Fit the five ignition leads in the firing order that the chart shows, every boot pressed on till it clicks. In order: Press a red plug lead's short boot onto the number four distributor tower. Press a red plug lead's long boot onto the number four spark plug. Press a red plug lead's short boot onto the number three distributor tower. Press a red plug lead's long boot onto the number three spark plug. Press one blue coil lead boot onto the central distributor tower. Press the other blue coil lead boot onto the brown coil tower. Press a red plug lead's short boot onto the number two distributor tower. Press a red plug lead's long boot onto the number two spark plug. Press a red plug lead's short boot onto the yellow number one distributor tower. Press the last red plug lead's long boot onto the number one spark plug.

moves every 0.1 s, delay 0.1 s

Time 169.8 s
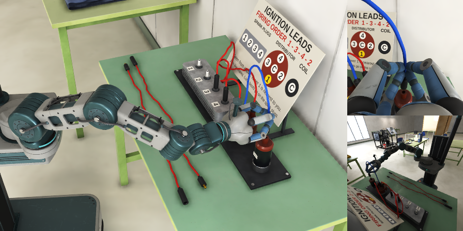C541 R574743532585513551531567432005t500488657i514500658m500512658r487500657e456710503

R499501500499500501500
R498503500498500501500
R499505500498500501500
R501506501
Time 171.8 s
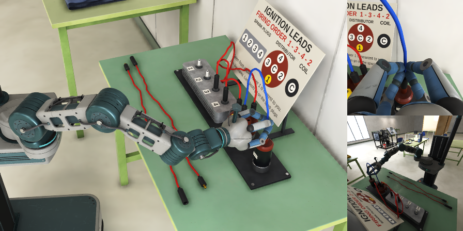C541 R574750533585515551530565431005t500488657i514500658m500512658r487500657e458713503

R500496500
hold
hold
hold
R500503499
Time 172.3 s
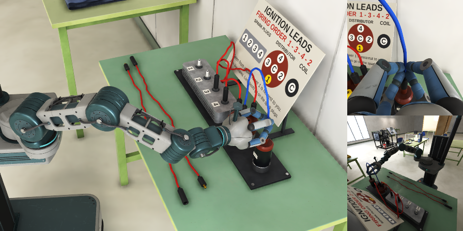C541 R574749533585516551529566431005t500488657i514500658m500512658r487500657e457711504

R500507499m500464474r533500476
R499507500t500516490i474500483m500474482r524500484
R499506500t500502496i493500494m500494493r506500494
Rt500491500i507500500m500509499r492500500
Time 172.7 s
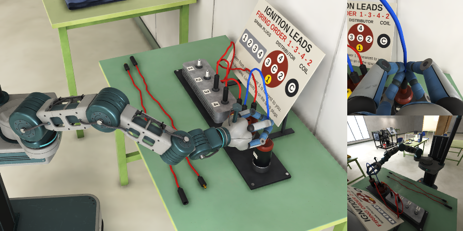C541 R574750533585515551530565431006t500487657i514500658m500512658r487500657e458712503

Rt500490501i509500501m500511500r490500501
Rt500489501i510500501m500512501r489500502
Rt500495501i506500501m500509501
Rt500499500i501500500m500502501r496500501
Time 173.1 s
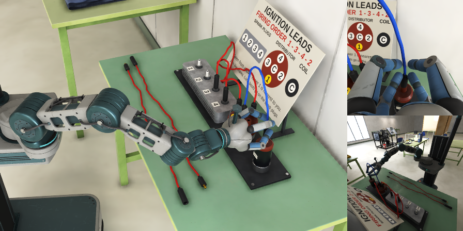C541 R574751532585515551530566431027t500477657i523500657m500523657r478500657e458713503

Rt500501500m500499500
hold
Rt500501500
Rr499500501
hold
R499500499t500495500i505500500m500504500r494500500
R489500493e490498493
R477498487499500500500r494500500
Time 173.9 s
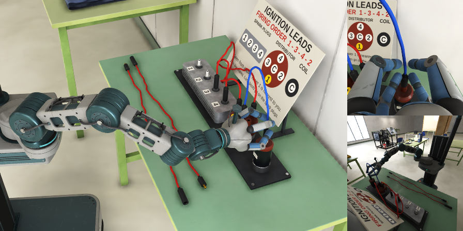C541 R574751532585516551530566431029t500476658i523500658m500524657r476500658e458713503

R466493481493500502500t500499500r499500500
R463490481486499504500r501500500
R465489484478498507500
R469490487473496510500
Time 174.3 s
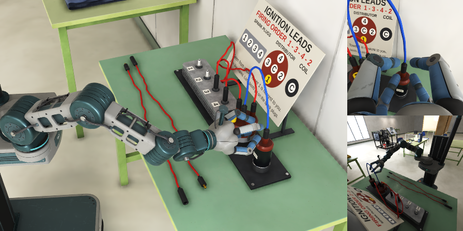C541 R561750525584523549528559424036t500472658i528500658m500527657r471500658e447703499

R473490491470494512500r501500500
R475490493470493513500
R476491494471492515500
R476493497473490516500
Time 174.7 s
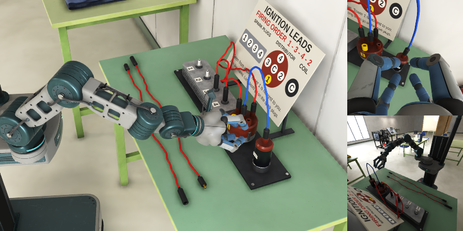C541 R549746520575553539528527408036t500473657i528500658m500527657r472500658e435688503

R478495500474488516500
R479498502475487517500
R480502504477485519500e512501516
R482507506479484520500
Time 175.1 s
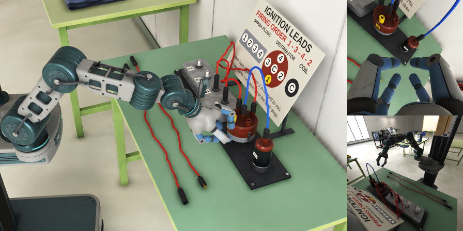C541 R538745519555580524541499409036t500473657i528500658m500527657r473500658e432683510

R483512508481483521500
R484516510483482521500
R486523510485480522500
R487531510488479522500
